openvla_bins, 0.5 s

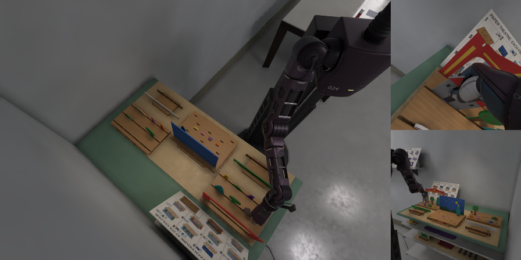R 277 399 924, -3 46 89, -64 68 -37, 0, tips 12 31 104, 19 43 106, 5 43 105, -8 33 51, -18 33 45. Base. Camera 1953, 0 -43 -90

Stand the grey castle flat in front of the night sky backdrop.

122 87 80 126 127 129 0 128 128 128 128 128 128 128 128 128 128 129 127 128 129 128 128 128 128
